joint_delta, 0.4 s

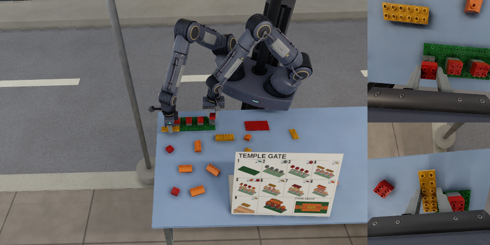R joints 2 49 -14 89 -15 40 60, 520 -282 48, 0 0 -100, -86 -51 0, 31. L joints -63 63 -24 97 13 39 68, 355 -116 74, -1 0 -100, 51 -86 -1, 30. Torso joints 517. Base. Camera 1269 245 1185, -55 -33 -77, -49 87 -2

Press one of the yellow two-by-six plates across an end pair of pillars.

R496499500501500501503469 L502500500502500498498470 B500500500
